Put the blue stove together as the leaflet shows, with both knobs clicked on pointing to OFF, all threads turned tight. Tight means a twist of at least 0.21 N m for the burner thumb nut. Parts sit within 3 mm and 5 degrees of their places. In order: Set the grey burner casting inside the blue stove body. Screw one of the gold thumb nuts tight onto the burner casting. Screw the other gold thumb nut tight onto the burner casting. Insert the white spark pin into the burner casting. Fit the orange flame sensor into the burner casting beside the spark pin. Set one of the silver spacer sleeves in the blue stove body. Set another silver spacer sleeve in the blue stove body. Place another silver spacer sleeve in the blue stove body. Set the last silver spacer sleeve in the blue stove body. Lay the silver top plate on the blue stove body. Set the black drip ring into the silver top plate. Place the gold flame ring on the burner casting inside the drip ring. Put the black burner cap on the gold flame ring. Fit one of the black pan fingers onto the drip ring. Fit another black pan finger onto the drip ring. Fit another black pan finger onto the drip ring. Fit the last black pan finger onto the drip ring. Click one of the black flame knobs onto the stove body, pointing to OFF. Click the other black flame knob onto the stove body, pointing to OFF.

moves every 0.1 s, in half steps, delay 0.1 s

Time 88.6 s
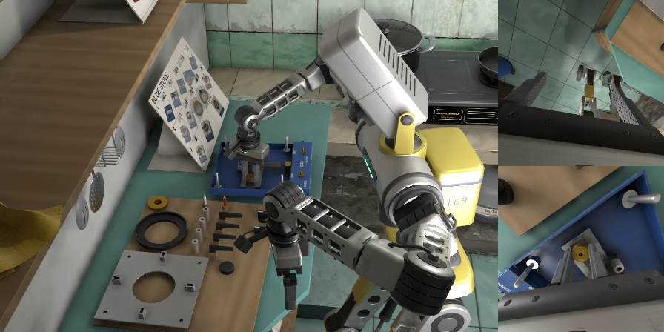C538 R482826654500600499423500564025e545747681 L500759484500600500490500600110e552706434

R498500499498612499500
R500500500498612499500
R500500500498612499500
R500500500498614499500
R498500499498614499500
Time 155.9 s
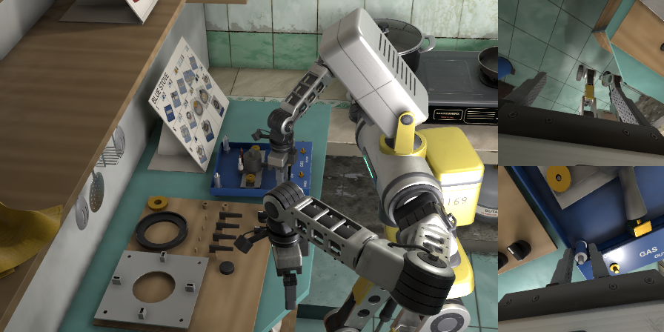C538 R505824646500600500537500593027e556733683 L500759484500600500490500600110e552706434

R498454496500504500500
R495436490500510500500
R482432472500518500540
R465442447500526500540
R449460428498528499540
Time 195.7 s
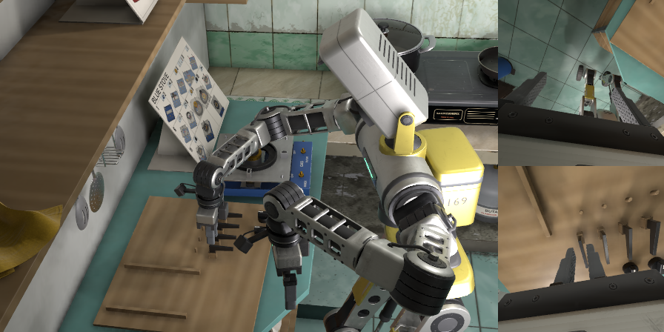C538 R456818582497600501519500598020e499767640 L500759484500600500490500600110e552706434

hold
R499500502
hold
R500508500
R500520500
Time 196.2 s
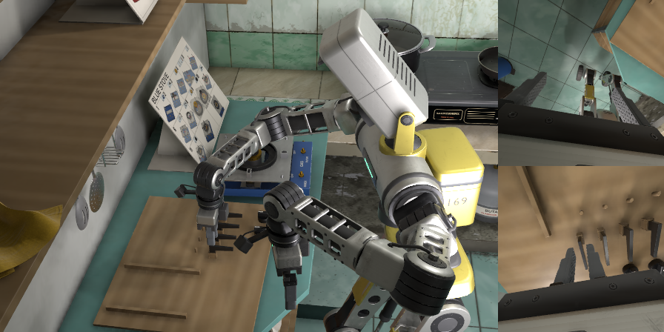C538 R456818582497600501518500598020e499767641 L500759484500600500490500600110e552706434

R500532500
R500538500
R501534498
R500524500
R500512500
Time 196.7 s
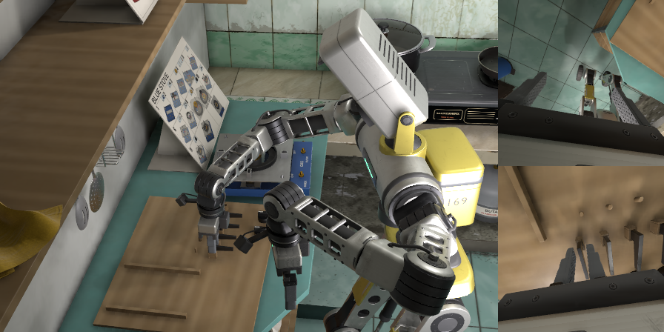C538 R456827582497600501518500598020e501770640 L500759484500600500490500600110e552706434

R500506500
hold
hold
R500500500500500500480
hold
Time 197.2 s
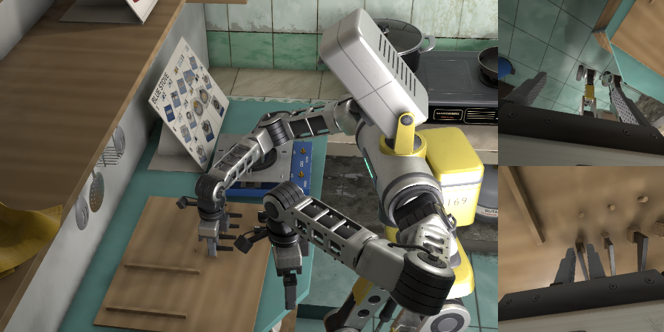C538 R456828582497600501518500598020e501771640 L500759484500600500490500600110e552706434

hold
hold
hold
hold
R500482500
R500460500
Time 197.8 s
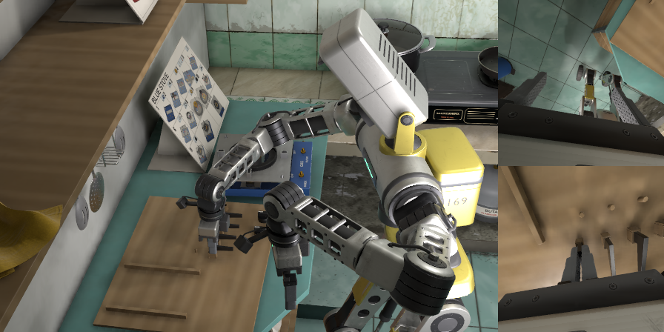C538 R456828582497600501518500598005e501771640 L500759484500600500490500600110e552706434

R500436504
R501420513500498500500
R503416537
R503424566
R504446588499498497500
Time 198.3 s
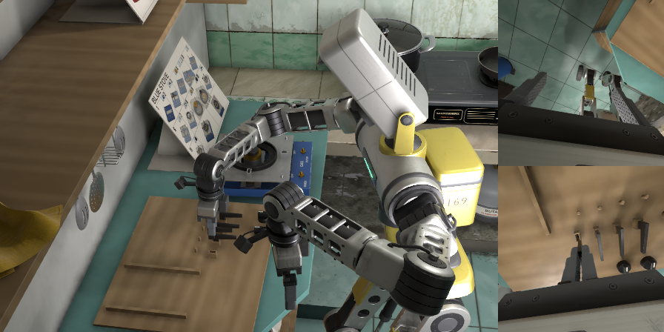C538 R456809588496600500517500599005e501762647 L500759484500600500490500600110e552706434

R505466600
R504482606
R505492609501498498500
R505498609
R507500609501498498500
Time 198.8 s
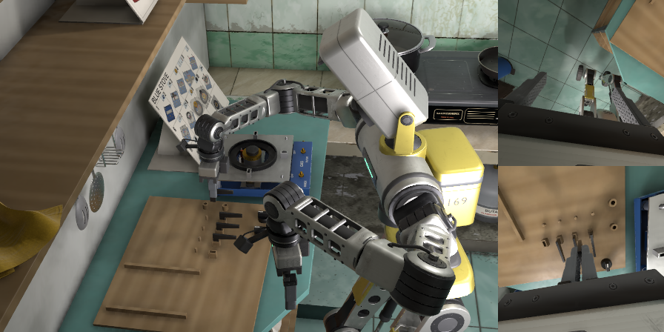C538 R457802613498600500516500599005e511757661 L500759484500600500490500600110e552706434

R506500610
R505500609
R505500609501498498500
R505500609
R505500609
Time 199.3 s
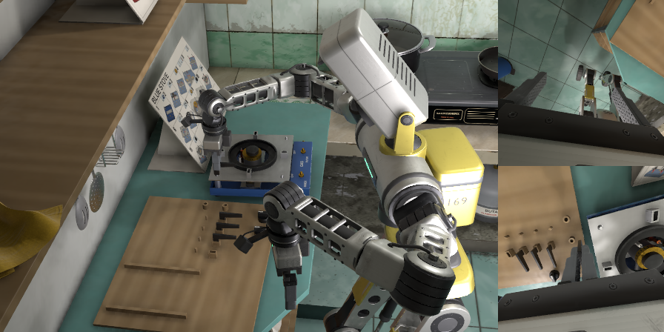C538 R459802643499600500514500599005e525752673 L500759484500600500490500600110e552706434

R506500607501498498500
R507500599
R505502586
R504508561500498500500
R502512539
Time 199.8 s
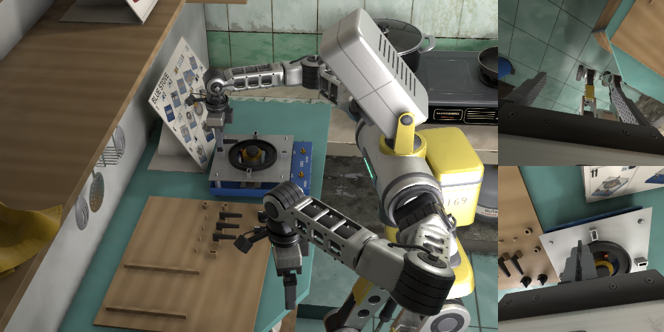C538 R460802670500600500513500599005e532749677 L500759484500600500490500600110e552706434

R500508519
hold
hold
hold
hold
R499506497
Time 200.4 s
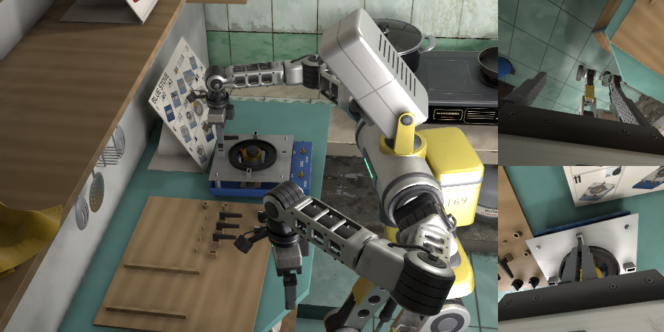C538 R461804676500600500512500599005e533749677 L500759484500600500490500600110e552706434

R499512497
R498512499
R499510502
R500508500
R500508500
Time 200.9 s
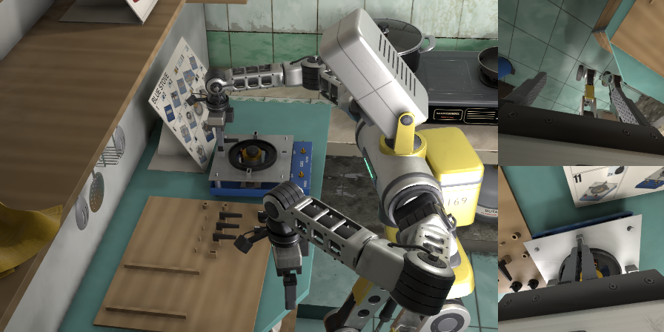C538 R460807675500600500512500599005e532749677 L500759484500600500490500600110e552706434

R500510500
R500512500
R501516498
R500518500
R500514500
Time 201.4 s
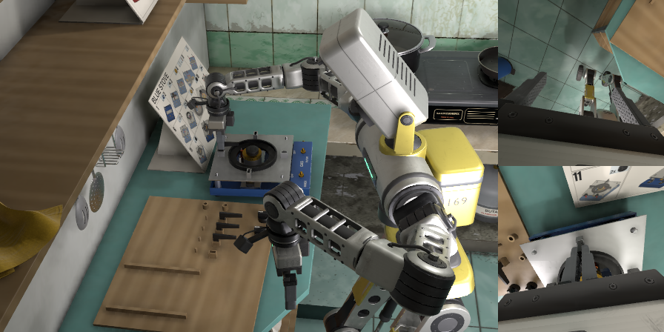C538 R460811675500600500512500599005e532750677 L500759484500600500490500600110e552706434

R500510500
hold
hold
hold
R500502500500500500510
hold
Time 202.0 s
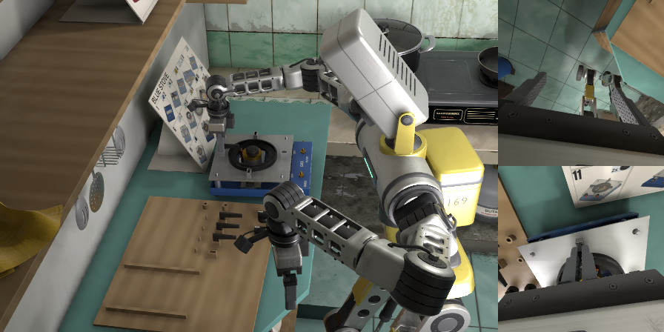C538 R460812675500600500512500599011e532751677 L500759484500600500490500600110e552706434

hold
R500500500
R500490500
R500474500
R500452493
R500434481
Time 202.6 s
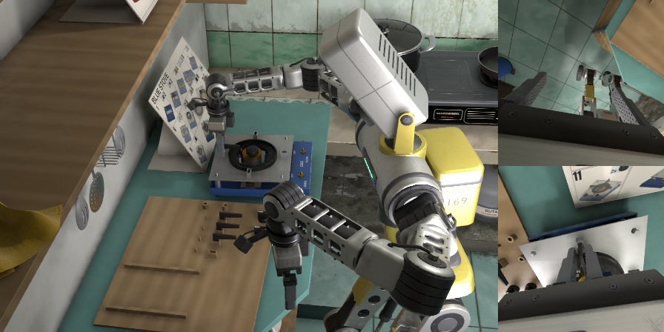C538 R460810675500600500512500599015e532750677 L500759484500600500490500600110e552706434

R499434457500500500505
R497450425500502500500
R496470401
R496486394500502500500e471502486
R497498392
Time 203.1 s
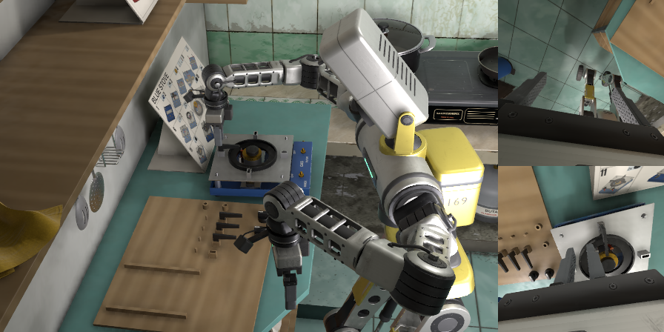C538 R460795657500600500513500599020e528748675 L500759484500600500490500600110e552706434

R498500390499502502500
R496502389
R495500391
R497500392500502500500
R497500392499502502500
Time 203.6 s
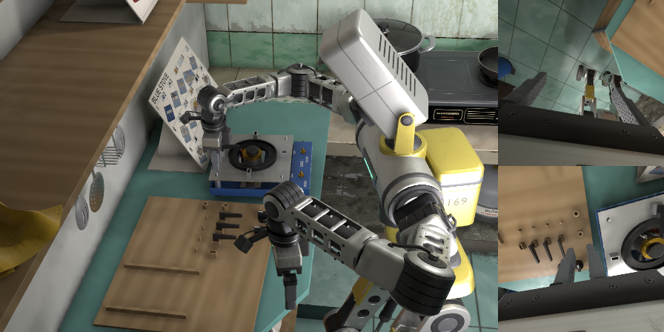C538 R459795627499600501514499599020e516753667 L500759484500600500490500600110e552706434

R497504392
R497512392500502500500
R496530401500502500500
R498552413499502502500
R498570440
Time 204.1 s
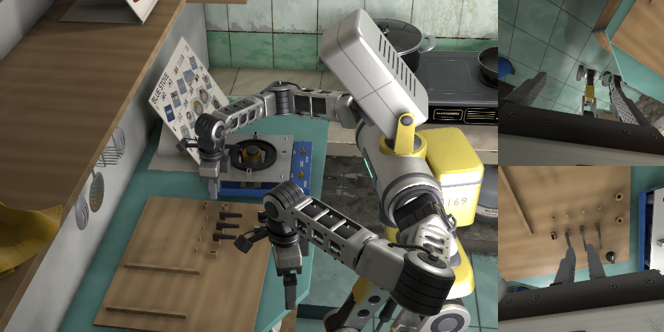C538 R458799599498600501516499599020e503759652 L500759484500600500490500600110e552706434

R499580471499502502500
R500574493
R500554500
R499532502
hold
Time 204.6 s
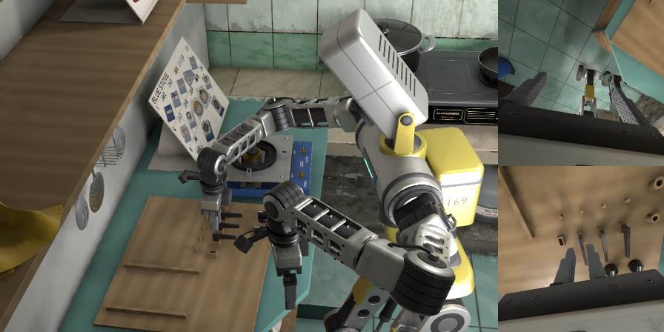C538 R458816593497600501517500598020e504765649 L500759484500600500490500600110e552707434

hold
hold
R500514500
R500530500
R501538498
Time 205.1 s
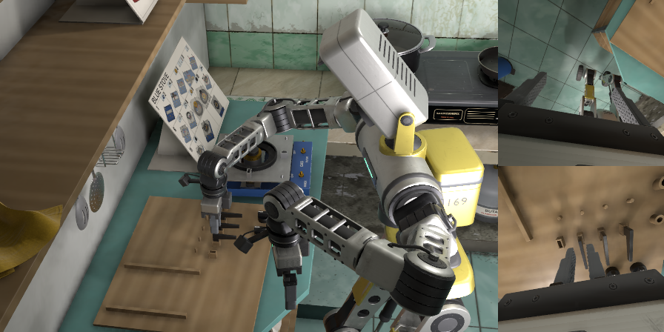C538 R458819593497600500517500598020e504766649 L500759484500600500490500600110e552707434

R500538500
R500530500
R500520500
R500510500
hold
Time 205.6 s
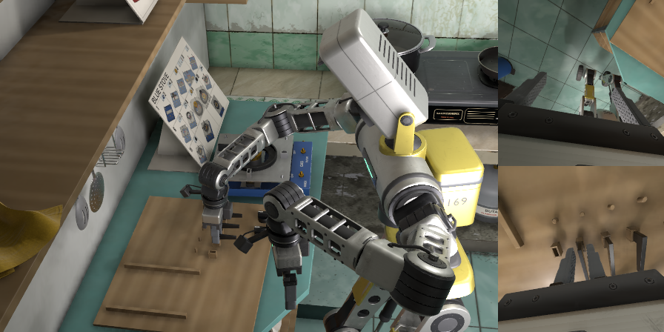C538 R458828593497600500517500599020e505770648 L500759484500600500490500600110e552707434

hold
R500500500500502500480
hold
hold
hold
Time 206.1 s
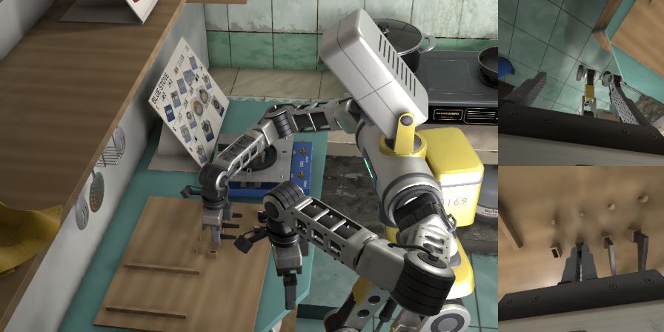C538 R458828593497600500518500598005e505770648 L500759484500600500490500600110e552707434

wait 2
R500484500
R500466500500496500500
R502444501500486500500
R501426506500472500500
R509418522500456500500
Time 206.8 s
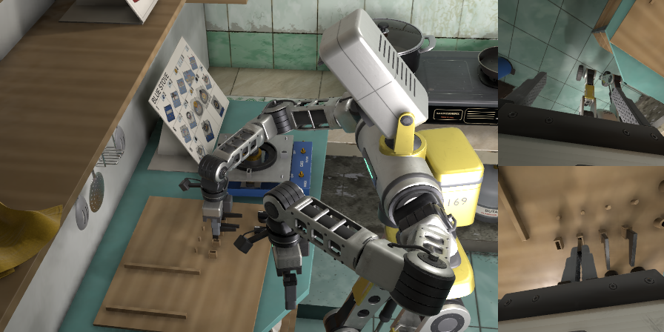C538 R458819593497600500511500599005e505767649 L500759484500600500490500600110e552707434

R517422544501444498500
R528438565499440497500
R534458581499440497500
R538476590501440498500
R539488593501440498500
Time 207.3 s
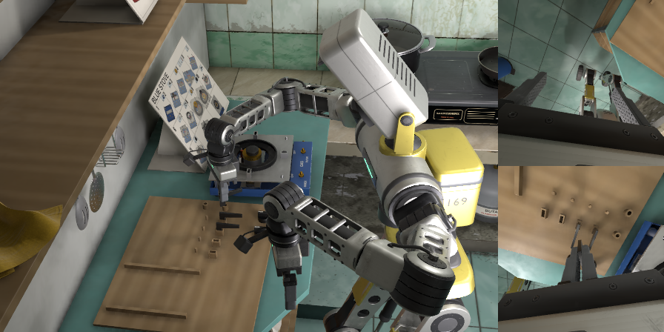C538 R465803609498600499459500591005e512757662 L500759484500600500490500600110e552707434

R539496593501440498500
R539500593501440498500
R539500593503438499500
R539500593503438499500
R535500583501440498500
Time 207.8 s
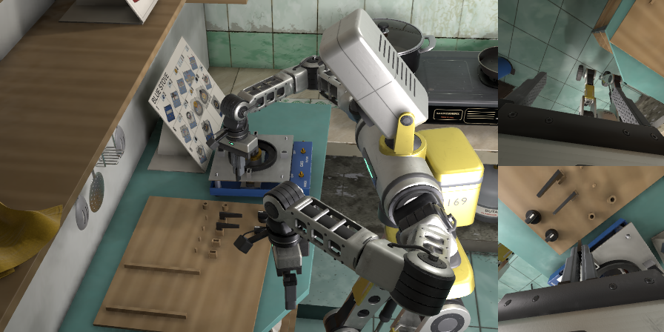C538 R476802637500600499413500550005e536747679 L500759484500600500490500600110e552707434

R529502570501442498500
R519508549503450499500
R512514529503462499500
R506510513502480501500
R501502506500494500500
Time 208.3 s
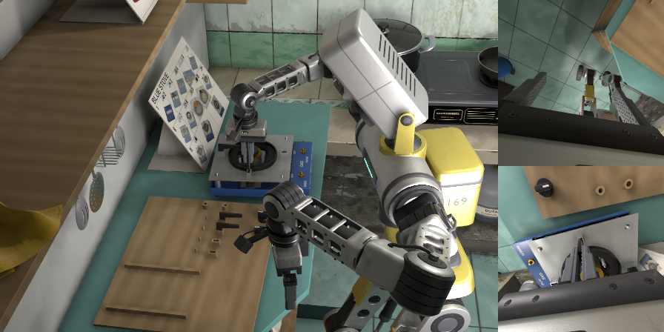C538 R481804649500600501401500513005e545742682 L500759484500600500490500600110e552707434

hold
hold
hold
hold
R500506500
R498512499
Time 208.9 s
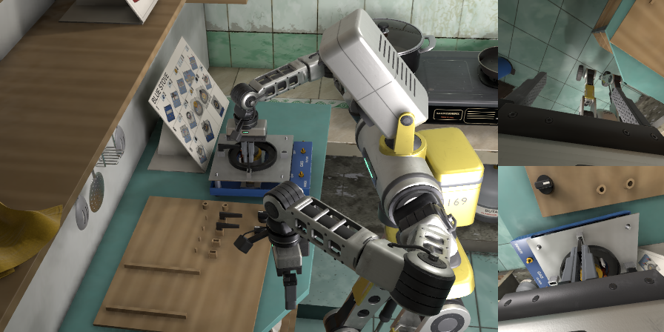C538 R481804649501600500401501512005e545742682 L500759484500600500490500600110e552707434

R500514500
R500510500
R500508500
R500508500
R500510500
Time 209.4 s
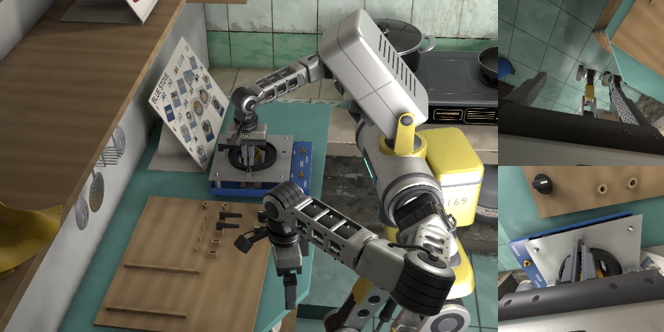C538 R481807649501600500401501512005e545743682 L500759484500600500490500600110e552707434

R501512498
R501516498
R501518498
R500516500
R500510500500500500500
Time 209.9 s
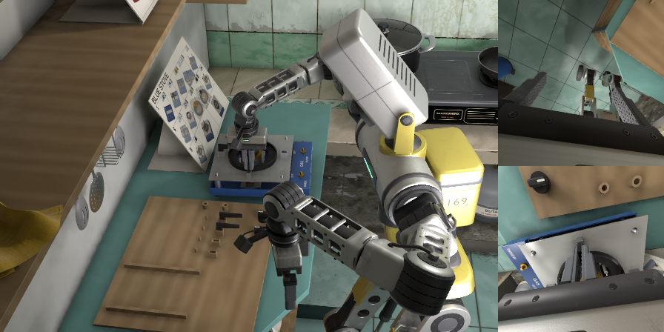C538 R481811649501600501401500512005e544743681 L500759484500600500490500600110e552707434

hold
hold
R501502498500500500510
hold
R500498500
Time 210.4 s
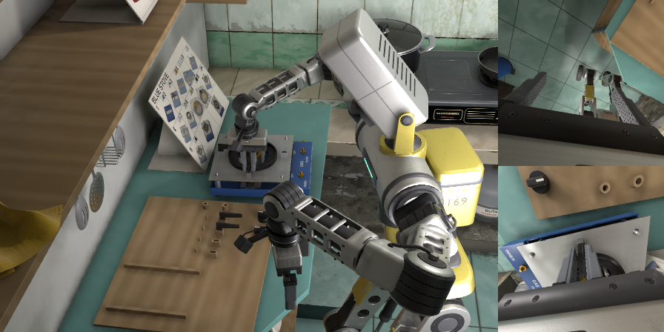C538 R481812649501600501401500512015e544744681 L500759484500600500490500600110e552707434

R499482502
R498464499500498500500
R492444486500484500500
R486436470500468500505
R472452440500452500500
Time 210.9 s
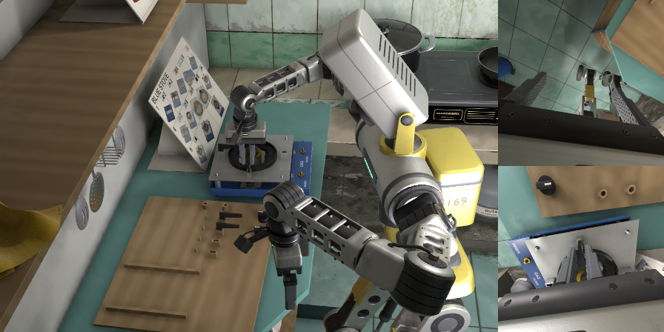C538 R480801646500600501400500500020e543743681 L500759484500600500490500600110e552707434

R459474415500440500500e424526474
R454490405501436503500
R453496402501436503500
R456506401502436501500
R455514403502436501500
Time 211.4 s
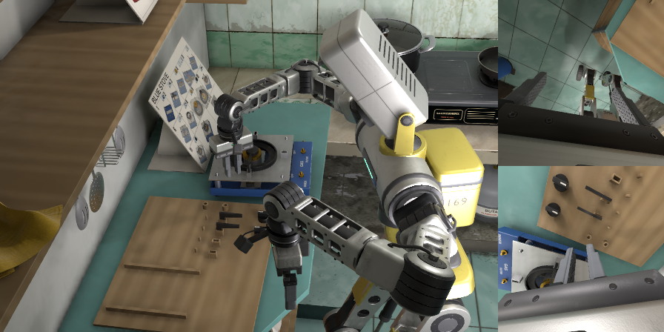C538 R468798621499600501417500444020e520751670 L500759484500600500490500600110e552707434

R457532411501436503500
R464550423499436502500
R479568451502434501500
R489576479502436501500
R496564495501448503500
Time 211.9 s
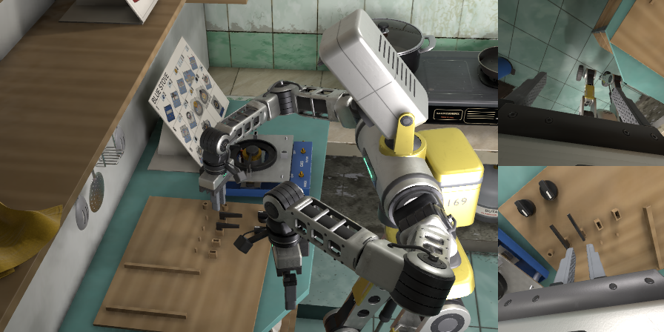C538 R460810604498600501459500409020e509757659 L500759484500600500490500600110e552707434

R500544500501462503500
R500520500499478502500
R500506500
R500500500500500500500
hold
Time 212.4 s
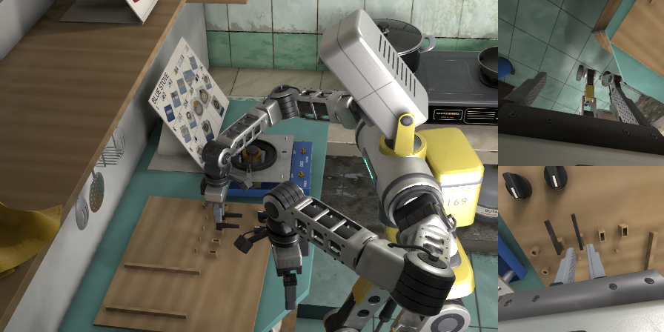C538 R460818604496600500483499402020e509760658 L500759484500600500490500600110e552707434

R500502500
R502514501
R502528501
R500536500
R500538500
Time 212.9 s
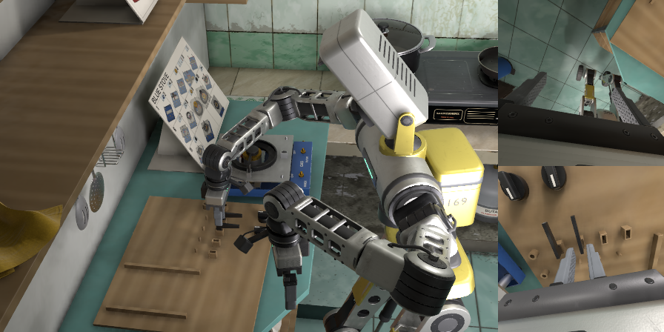C538 R460823604497600500482500402020e509762658 L500759484500600500490500600110e552707434

R500530500
R502520501
R500510500
R500504500
hold
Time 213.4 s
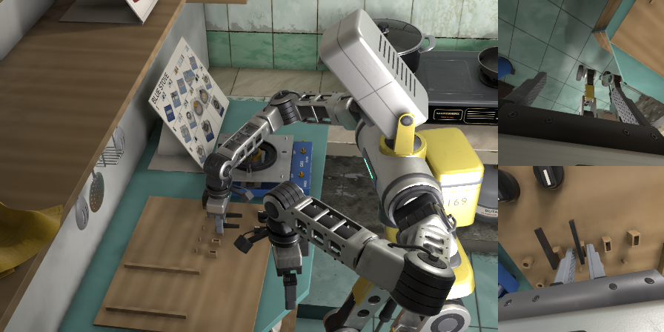C538 R460828604496600500482500402020e510764657 L500759484500600500490500600110e552707434

R500500500500500500480
hold
hold
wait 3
R500484500
R500466500500504500500
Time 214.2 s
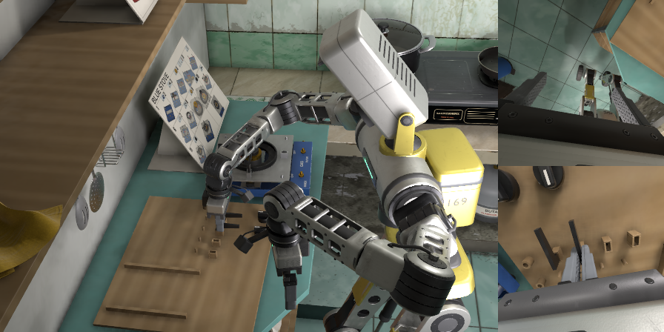C538 R460828604497600500482500402005e510764657 L500759484500600500490500600110e552707434

R501446503500522500500
R503430507500542500500
R514422518501564498500
R527422536499580497500
R540438556498588499500
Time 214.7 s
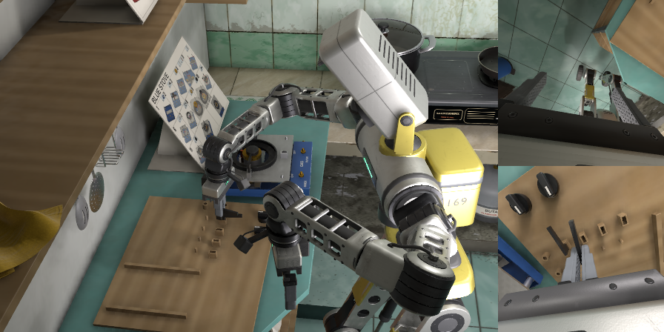C538 R461813606497600502454500411005e510759660 L500759484500600500490500600110e552707434

R550456571498590499500
R555474577498590499500
R559486579499588497500
R559494579499588497500
R558498581498590499500
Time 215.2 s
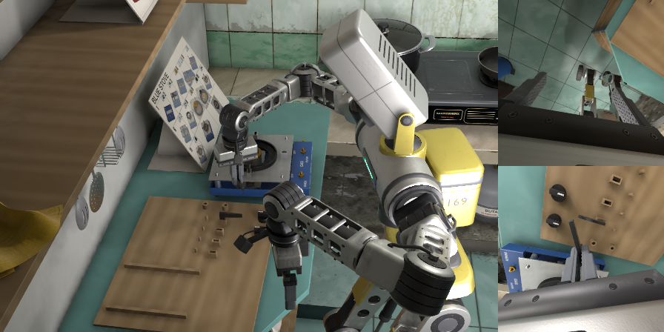C538 R476802627499600502401500483005e531750677 L500759484500600500490500600110e552707434

R558500581500590500500
R558498581500588500500
R558500581500588500500
R559500579499590502500
R559500579499590502500e587448500
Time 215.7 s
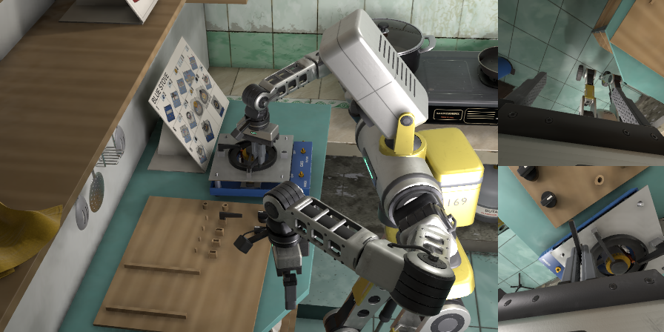C538 R491802647501600502417500556005e552738683 L500759484500600500490500600110e552707434

R557500578498588499500e581454495
R550500571500588500500e567460490
R542502562500586500500
R527506543500572500500
R519512526500552500500
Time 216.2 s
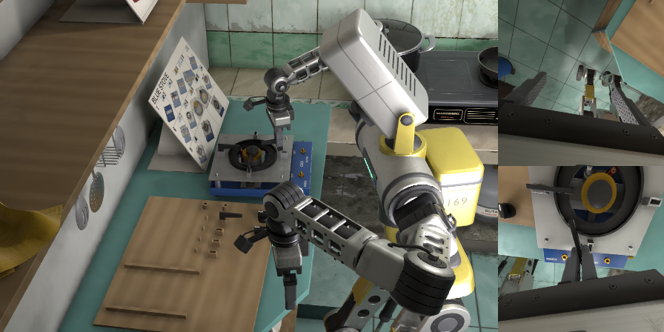C538 R505802666500600500486500599005e572725681 L500759484500600500490500600110e552706434

R510510511502528501500
hold
hold
hold
R500506500498500499500
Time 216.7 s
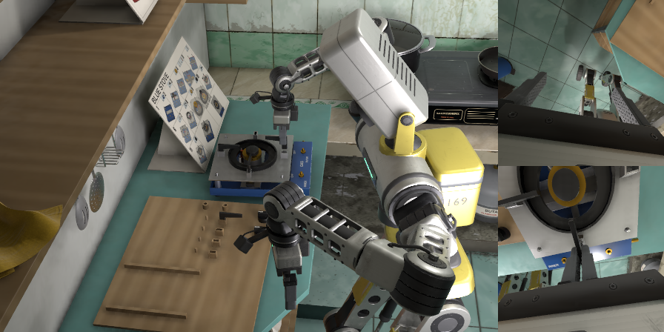C538 R508804670500600501511499599005e574724681 L500759484500600500490500600110e552706434

R500512500
R498514499
R498510499
R500508500
R502508501
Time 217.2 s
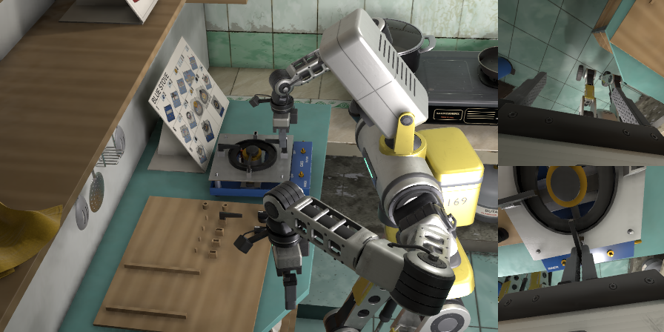C538 R507807670501600500512500599005e573724681 L500759484500600500490500600110e552706434

R500510500
R500514500
R502518501
R502516501
R501514498
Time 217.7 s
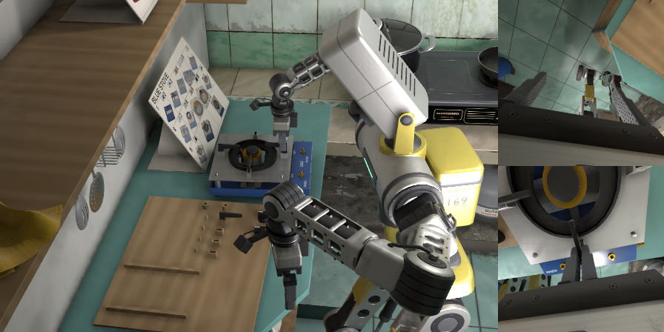C538 R507810670500600500512500599005e572725681 L500759484500600500490500600110e552706434

R501510498
hold
R502502501
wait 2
R502500501500500500510
hold
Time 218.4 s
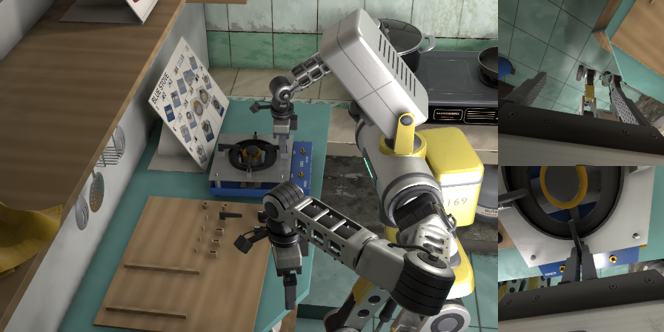C538 R507812670500600500511500599005e571725681 L500759484500600500490500600110e552706434

R500500500
hold
R498496499
R500482500
R499462497
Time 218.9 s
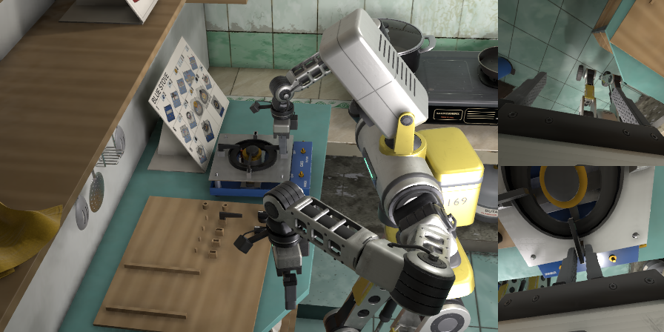C538 R508811670500600500512500599015e571725681 L500759484500600500490500600110e552706434

R492442490
R481430478500502500505e504508500
R462442452
R443462429500502500500
R431482419
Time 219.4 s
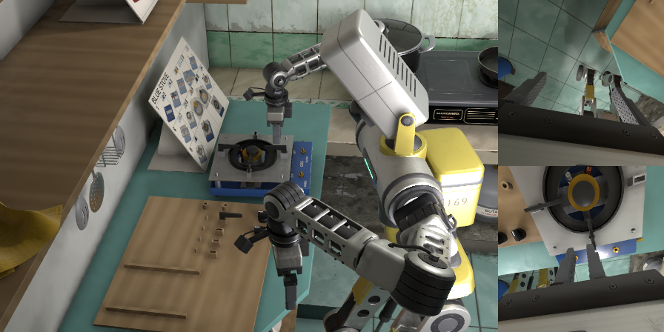C538 R501796662500600500512500599020e571726682 L500759484500600500490500600110e552707434

R430496416499502502500
R430500416
R428500415501502503500
R428500415
R431502414499502502500e395552460
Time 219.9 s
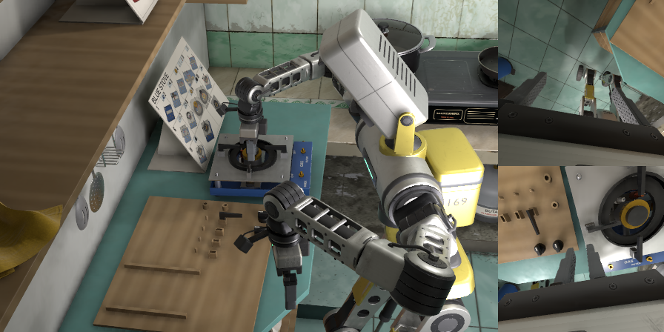C538 R480795637499600501514500599020e539746680 L500759484500600500490500600110e552707434

R431508414499502502500e399544451
R432520417e410538448
R440542427499502502500
R452562441
R472578466501502503500
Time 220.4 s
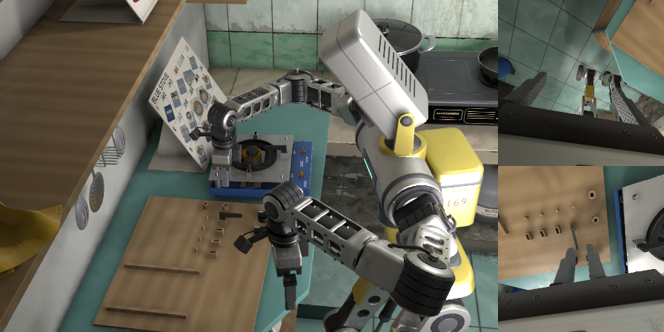C538 R463803617498600500516500599020e516756666 L500759484500600500490500600110e552707434

R490580489501502503500
R500566500
R502546501
R500524500
hold
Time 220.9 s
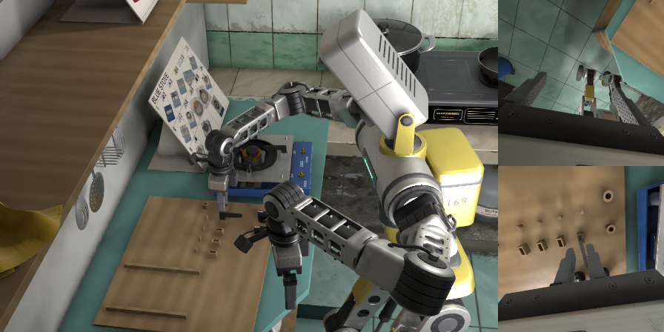C538 R462818615497600501517500599020e516762664 L500759484500600500490500600110e552707434

hold
R502500501500502500500
hold
hold
R500514500
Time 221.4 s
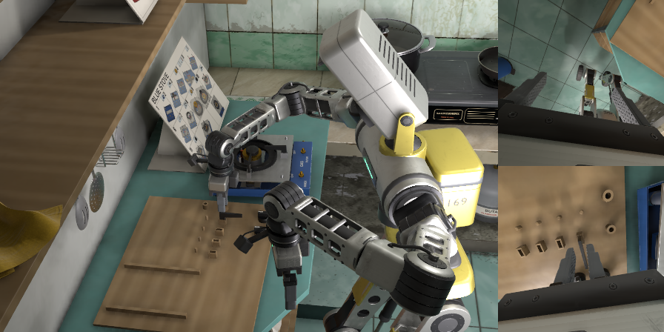C538 R462818615497600501518500598020e516762664 L500759484500600500490500600110e552707434

R500528500
R500538500
R500538500
R500530500
R500520500
